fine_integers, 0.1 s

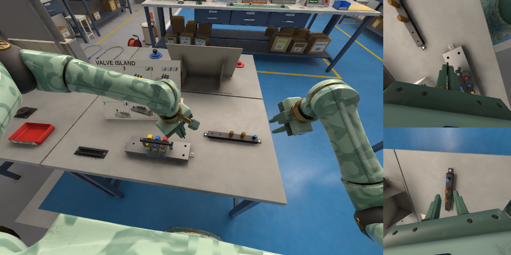R 516 -246 183, 34 13 -93, -89 -26 -37, 30. L 447 95 159, 17 -16 -97, -75 62 -23, 4. Base. Camera 136 11 601, 61 9 -78, 15 -99 0
51600,-24623,18298,-22530,16772,-2878,3049,44675,9510,15936,-12877,27533,-3255,437,0,0,0

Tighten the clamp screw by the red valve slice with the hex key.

51222,-27437,17808,-26169,11773,-5089,3107,44917,14181,14055,-16799,26296,-682,45,-18,-24,-4
